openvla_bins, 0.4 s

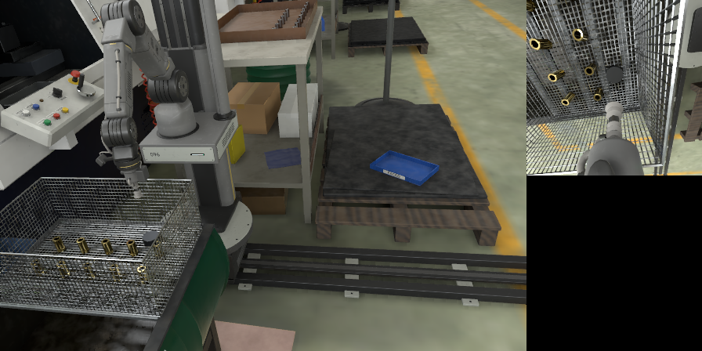R -351 57 1163, 9 85 51, 12 -52 85, 40. Base. Camera 1246, -9 -85 -51

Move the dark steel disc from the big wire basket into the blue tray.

135 174 154 130 129 128 255 128 128 128
